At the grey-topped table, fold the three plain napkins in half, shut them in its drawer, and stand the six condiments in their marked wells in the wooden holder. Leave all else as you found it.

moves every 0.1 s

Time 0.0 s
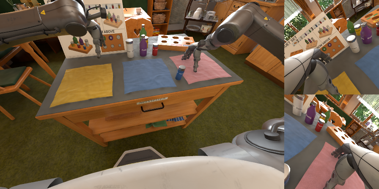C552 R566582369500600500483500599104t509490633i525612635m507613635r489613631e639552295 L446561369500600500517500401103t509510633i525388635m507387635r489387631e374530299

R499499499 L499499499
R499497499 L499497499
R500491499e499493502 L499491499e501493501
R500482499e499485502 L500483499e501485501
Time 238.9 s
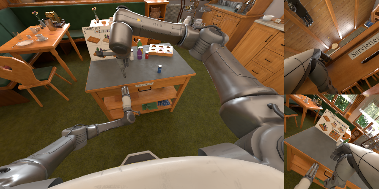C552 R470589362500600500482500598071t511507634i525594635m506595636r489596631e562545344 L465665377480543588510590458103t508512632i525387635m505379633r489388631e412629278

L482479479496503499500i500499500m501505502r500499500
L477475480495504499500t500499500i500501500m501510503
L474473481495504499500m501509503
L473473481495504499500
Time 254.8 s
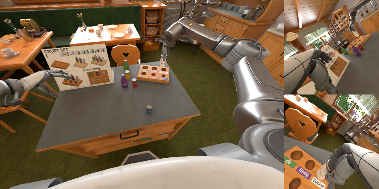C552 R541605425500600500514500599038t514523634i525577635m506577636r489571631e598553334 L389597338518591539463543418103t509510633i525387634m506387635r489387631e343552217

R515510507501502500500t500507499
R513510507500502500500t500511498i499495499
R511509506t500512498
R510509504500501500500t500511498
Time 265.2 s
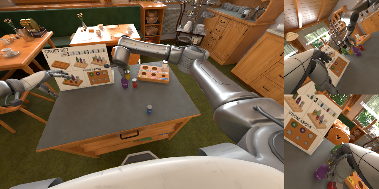C552 R463617384500600500482500598029t515528634i525573635m507573636r489574631e555562344 L389597338518590539463543418103t509510633i525387634m506387635r489387631e343552218

Rt502510500i500490500m500494500r500495500
Rt501503500i500495500m500495500r500495500
Rt500503500i500499500m500496500r500496500
Rt500503499i499497499m500498499r500494500
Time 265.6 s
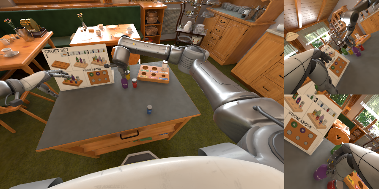C552 R463617384500600500482500598017t516534634i525568636m507567636r489566631e555562344 L389597338518590539463543418103t509510633i525387634m506387635r489387631e343552218

Rt501509497i499494498m500498498r500495500
Rt501512496i499492497m500498498
Rt501511497
R501499500t501512496i499492497m500497499
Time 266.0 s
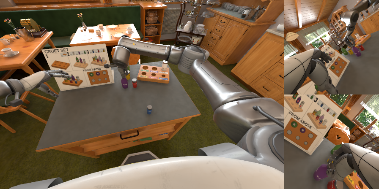C552 R463617384500600500482500598015t516536634i525567635m507566634r489562631e555562344 L389597338518590539463543418103t509510633i525387634m506387635r489387631e343552218

Rt501512496
Rt501513496i498491498r500499500
Rt500513496m500496499
Rt500513496i498490497
Rt500514496i499489497
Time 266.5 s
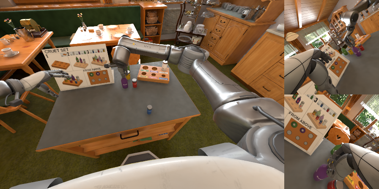C552 R463617384500600500482500598014t516536633i525567635m507566635r489562631e555562344 L389597338518590539463543418103t509510633i525387634m506387635r489387631e343552218

Rt500513496i499490497
Rt500513496
Rt500512496i499491497m500497499
Rt500512496
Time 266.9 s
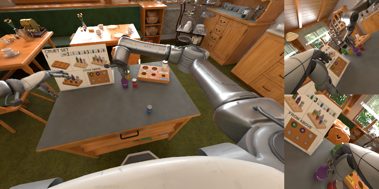C552 R463617384500600500482500598014t516536634i525566636m507566635r489561631e555562344 L389597338518590539463543418103t509510633i525387634m506387635r489387631e343552218

Rt500511496i499492497m500498499
Rt500511496
Rt500512496
Rt500515496i498490497m499497499
Rt501518495i498489497m499496499
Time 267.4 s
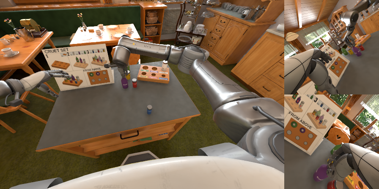C552 R463617384500600500482500598014t516536633i526566635m507566635r489561631e555562344 L389597338518590539463543418103t509510633i525387634m506387635r489387631e343552218

Rt501518494i498488496
Rt501518494i498486495m500495498r500499500
R501499499t500514496i498488496m500496499
R501496499t500513496i498489497
